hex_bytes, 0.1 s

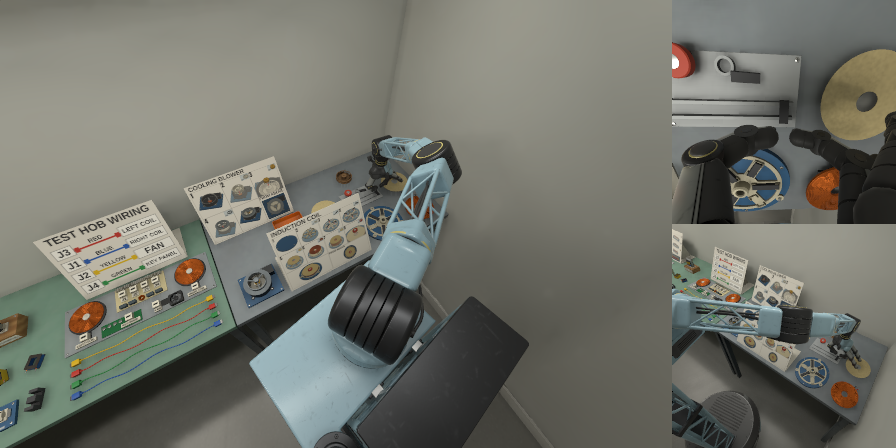R 228 1068 988, 6 100 1, 87 -6 48, 12, tips 0 -19 158, 30 124 157, 0 17 160, -30 124 157. Base. Camera 1132, 0 82 57, 100 0 0

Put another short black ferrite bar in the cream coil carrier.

8098057FE800800800EA9800800800800800800800800800800800800800800800
